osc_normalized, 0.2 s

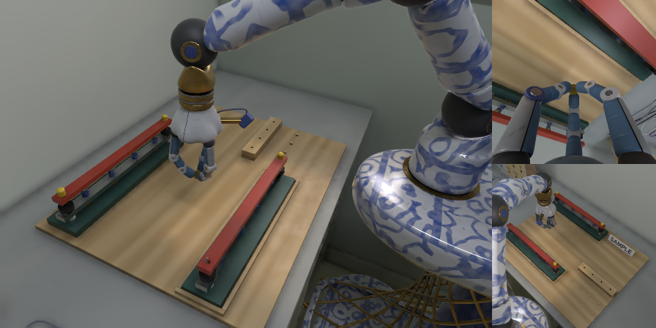R 511 286 125, 0 0 -100, -4 100 0, 10, tips 0 -14 146, 11 6 146, -12 7 146. Base. Camera 217 748 564, 31 -73 -61, -90 -43 6

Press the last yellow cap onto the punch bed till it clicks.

[-0.167, 0.232, 0.017, -0.009, -0.007, -0.221, 1.00, 0.000, 0.000, 0.000, 0.000, 0.000, 0.000, 0.000, 0.000, 0.000, 0.000, 0.000, 0.000]
